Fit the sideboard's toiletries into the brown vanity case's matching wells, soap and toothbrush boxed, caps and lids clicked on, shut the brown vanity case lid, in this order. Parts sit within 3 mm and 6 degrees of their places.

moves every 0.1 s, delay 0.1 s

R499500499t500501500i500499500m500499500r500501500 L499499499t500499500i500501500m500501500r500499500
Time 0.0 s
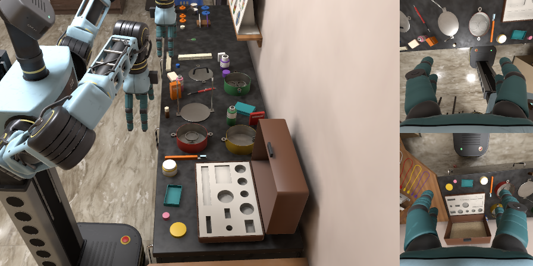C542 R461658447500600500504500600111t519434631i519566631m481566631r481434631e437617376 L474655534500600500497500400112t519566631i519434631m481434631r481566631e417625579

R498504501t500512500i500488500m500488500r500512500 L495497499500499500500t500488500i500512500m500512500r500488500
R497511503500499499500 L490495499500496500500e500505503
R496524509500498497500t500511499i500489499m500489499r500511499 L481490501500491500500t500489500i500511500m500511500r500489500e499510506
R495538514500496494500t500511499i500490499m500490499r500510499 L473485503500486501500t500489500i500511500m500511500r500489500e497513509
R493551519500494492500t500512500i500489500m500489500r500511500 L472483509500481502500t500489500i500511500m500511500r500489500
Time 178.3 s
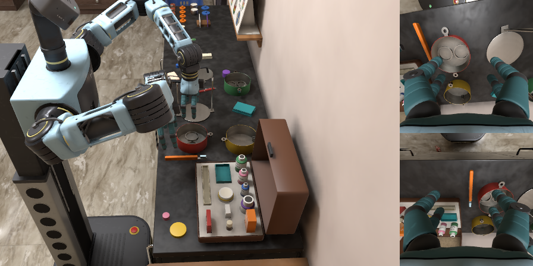C542 R475717490513599500496500600090t518446631i519552631m481553631r481447631e471633417 L492718529500600499510501600083t519550631i519450631m481450631r481550631e447638584

hold
hold
hold
hold
hold
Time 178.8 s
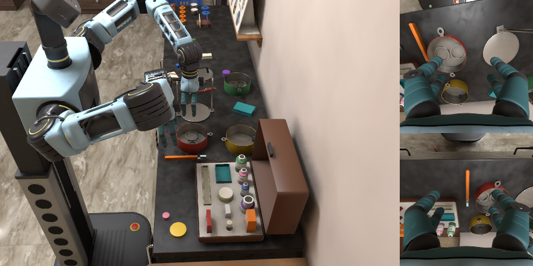C542 R475717490514599501496499600090t518446631i519552631m481553631r481447631e471633420 L492718529500600500510500600083t519550631i519450631m481450631r481550631e448638587

hold
hold
hold
hold
hold
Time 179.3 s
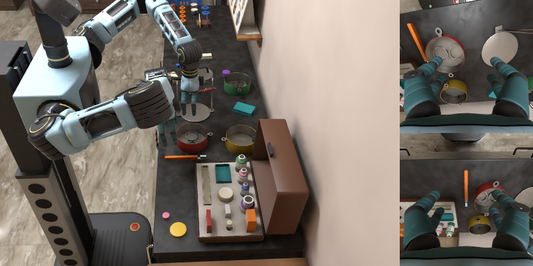C542 R475717491514599501496500600090t518446631i519552631m481553631r481447631e471633421 L492718531500600500510500600083t519550631i519450631m481450631r481550631e448638588

hold
R499507499t500511500i500489500m500489500r500512500
R499516499i500488500
R498531498t500511500i500489500m500490500r500511500
R498544499t500511500i500489500m500490500r500511500
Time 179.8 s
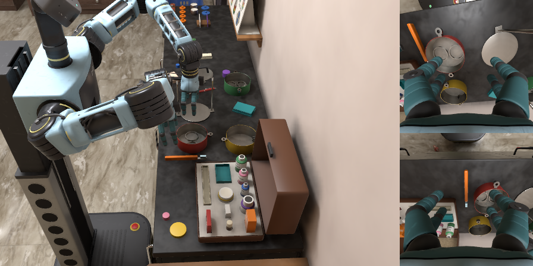C542 R476719491514599501496500600075t518455631i519545631m481546632r481455631e471634421 L492718531500600500510500600083t519550631i519450631m481450631r481550631e448638588

R498551499t500511500i500488500m500489500r500512500e508523515
R498549499t500511500i500488500m500489500r500512500
R498537499t500512500i500488500m500489500r500512500
R498524499t500512500i500488500m500488500r500512500
R499512498t500508500i500489500m500487500r500511500
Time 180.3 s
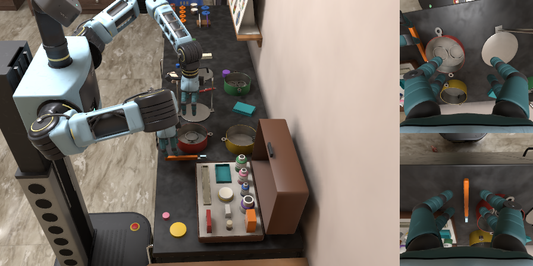C542 R475738491513599500496500600042t518471631i519529631m481532632r481471631e474643427 L492718531500600500510500600083t519550631i519450631m481450631r481550631e448638588

Rt500506500i500494500m500494500r500506500
R499501499t500502499i500498499m500498499r500502499
Rt500506499i500493498m500493498r500507498
Rt500501500i500498500m500497500r500502500
Rm500498500
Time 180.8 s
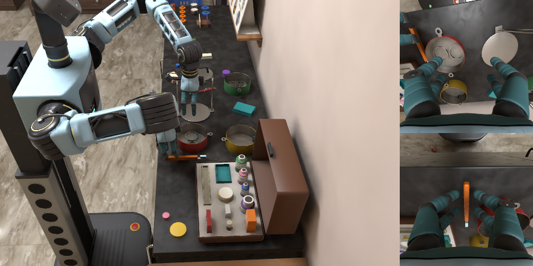C542 R475742491514599501496500600022t518481631i519519631m481521631r481481631e475645428 L492718531500600500510500600083t519550631i519450631m481450631r481550631e448638588

hold
Ri500501500r500499500
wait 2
R500502499500501499500
R501506499
R502513499
R502518499
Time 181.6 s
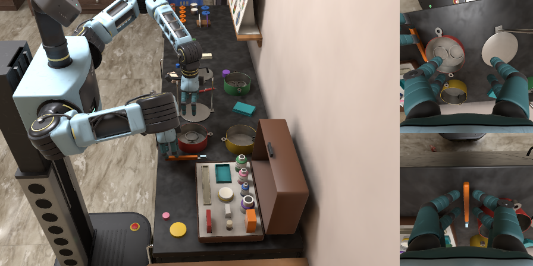C542 R475743491514599501496500600021t518481631i519518631m481519631r481482631e475645428 L492718531500600500510500600083t519550631i519450631m481450631r481550631e448638588

R501517499
R500512499
R499506499
hold
hold
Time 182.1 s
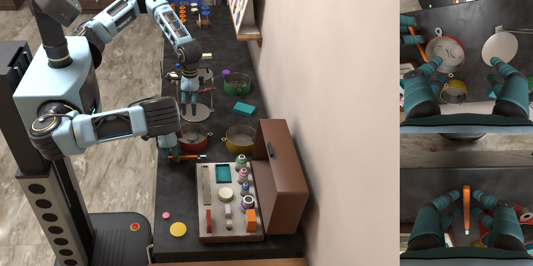C542 R476749491514599500496500600021t518481631i519518631m481519631r481482631e475649429 L492718531500600500510500600083t519550631i519450631m481450631r481550631e448638588

hold
Rt500505500i500495500m500495500r500505500
hold
Rt500505500m500495500
Rt500505500i500495500m500495500r500505500
Rt500505500i500495500m500495500r500505500
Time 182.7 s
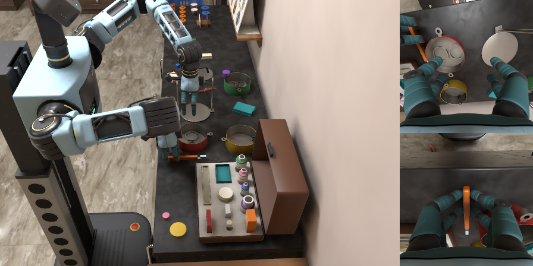C542 R476749491514599500496500600011t518486631i519514631m481514631r481486631e475649430 L492718531500600500510500600083t519550631i519450631m481450631r481550631e448638588

Rt500501500i500499500m500499500r500502500
Rt500504498i500494498m500494498r500506498
R499499499t500508496i500488494m500488494r500512494
R498495499500501500500t500511495i500483492m500483492r500516492
R496488498500503500500
R492478497500508500500e497484497
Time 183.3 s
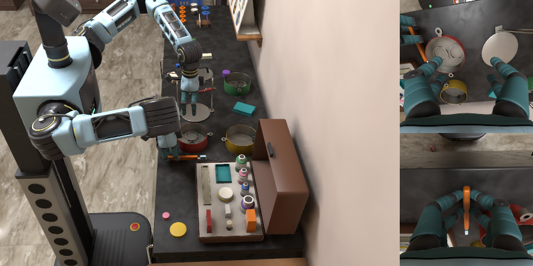C542 R476748491514599500497500600007t518489631i519512631m481512631r481489631e475649429 L492718531500600500510500600083t519550631i519450631m481450631r481550631e448638588

R490469495500513500500
R491466492500519500500
R496468489500522500500
R503473487500524500500
R509478485500525500500
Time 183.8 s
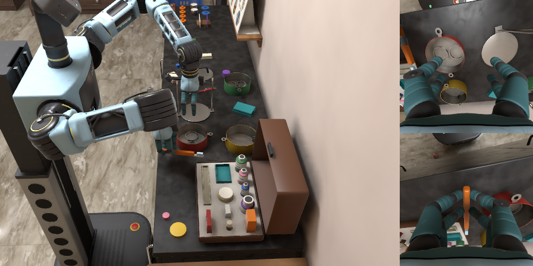C542 R473737489514599498516500599006t518489631i519512631m481512631r481489631e474641426 L492718531500600500510500600083t519550631i519450631m481450631r481550631e448638588

R513483485499525500500
R516487485499525500500
R518490486500524500500e498495490
R518493486500524500500
R519495486500525500500
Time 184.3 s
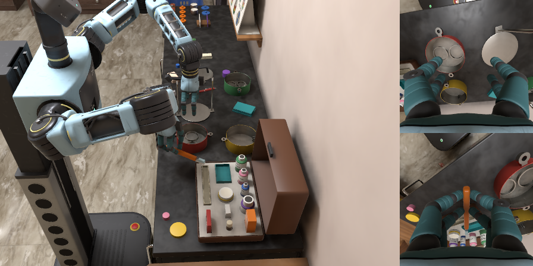C542 R479729483512599493551500586006t518489631i519512631m481512631r481489631e473638420 L492718531500600500510500600083t519550631i519450631m481450631r481550631e448638588

R519496486500525500500
R520497487500525500500
R520498487500524499500
R521499487500524499500
R521500487500524499500e500502497
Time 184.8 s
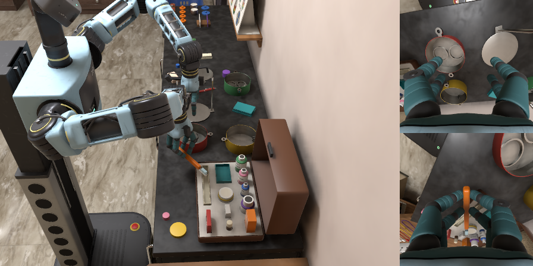C542 R487728477508599489578500562006t518489631i519512631m481512631r481489631e472638416 L492718531500600500510500600083t519550631i519450631m481450631r481550631e448638588

R522501487500525500500e501504498
R523503486500525500500e501504499
R525506486500524500500
R526510485500524499500
R525516486500522499500
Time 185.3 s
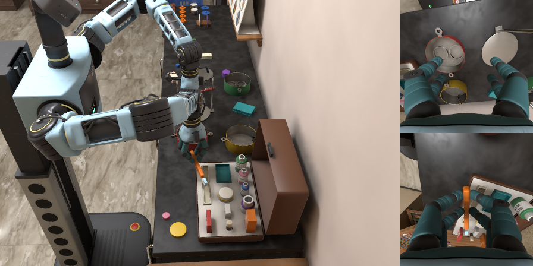C542 R497729472504599487595500530006t518489631i519512631m481512631r481489631e473639415 L492718531500600500510500600083t519550631i519450631m481450631r481550631e447638588

R522520488500520499500
R515520491500514499500
R508515494500508499500
R503509497500503499500
hold
